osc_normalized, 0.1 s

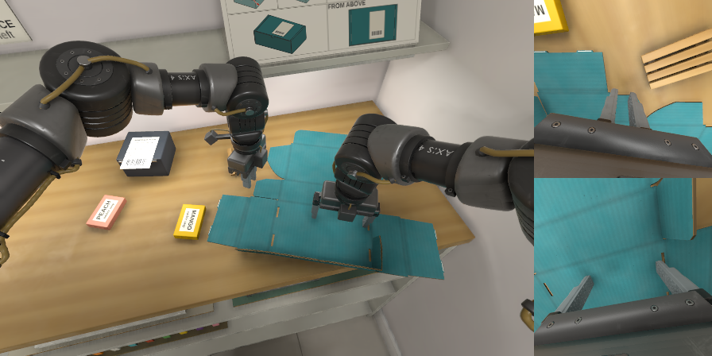R 602 -89 882, 10 1 -99, 16 -99 0, 110. L 619 156 898, -4 1 -100, 100 -4 -4, 19. Base. Camera 226 -60 1471, 57 24 -79, 37 -93 -2

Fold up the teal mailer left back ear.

[-0.001, -0.001, -0.030, -0.003, 0.003, 0.001, -1.00, -0.001, 0.003, -0.044, -0.002, 0.007, 0.048, 0.65, 0.000, 0.000, 0.000]
